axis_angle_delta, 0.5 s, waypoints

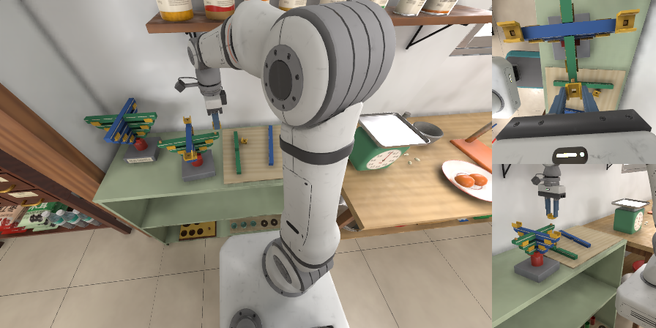R 503 197 231, 1 0 -100, 99 14 1, 29. Base. Camera -1 142 610, 62 -7 -78, -11 -99 0

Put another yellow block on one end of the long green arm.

position: -0.3 0.9 -1.3; rotation: -0.99 -0.15 -0.05 0.3; gripper: 0.0
base: -0.1 0.0 0.0
